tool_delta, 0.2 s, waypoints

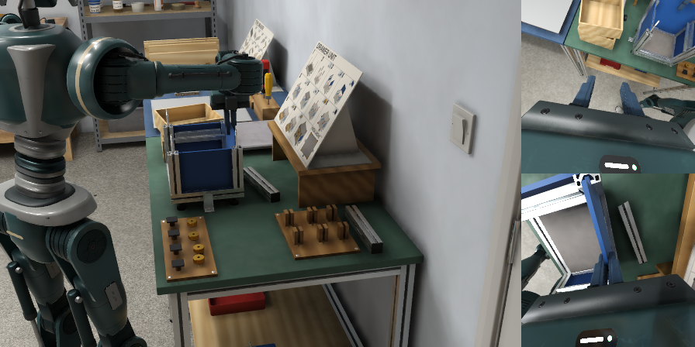R -99 635 1750, 0 100 0, 98 0 19, 5. L -614 491 1893, 62 76 18, 27 0 -96, 46. Base. Camera 1641, -1 41 91, 100 2 0

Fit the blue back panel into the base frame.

R500500501500500500496 L500500500 B500500500
